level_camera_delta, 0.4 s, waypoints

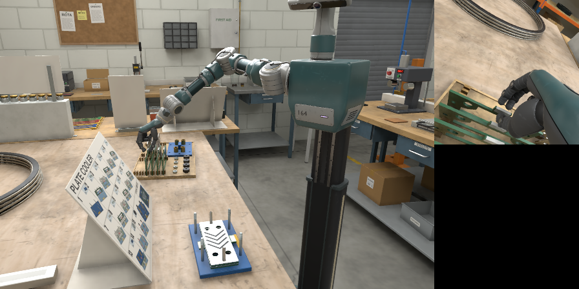R -307 450 1274, -6 98 -17, -100 -7 -5, 12, tips 15 33 124, 24 61 126, 6 61 125, -10 40 66, -22 39 60. Base. Camera 545, 0 32 95, 100 0 0

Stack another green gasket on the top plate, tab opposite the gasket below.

R500500500501500500490t500504500i500493500m500494500r500500500l500500500 B500500500
